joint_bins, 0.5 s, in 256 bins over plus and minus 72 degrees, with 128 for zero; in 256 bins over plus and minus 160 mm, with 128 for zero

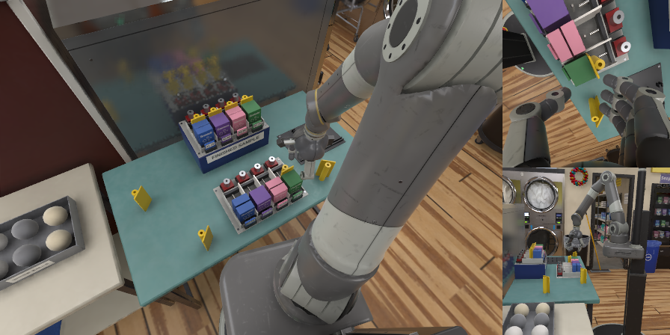R joints 46 14 25 133 -18 36 -12, 423 -148 1020, 6 0 -100, 98 -21 6, 54, tips 0 -40 176, 30 38 178, 0 37 178, -30 38 178. Torso joints 847. Base. Head -14 56. Camera 9 138 1704, 54 -14 -83, -25 -97 0

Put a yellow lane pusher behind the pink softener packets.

137 135 117 118 132 121 129 91 128 128 128 128 128 128 128 128 128 128 128 128 128 128 128 128 128 128
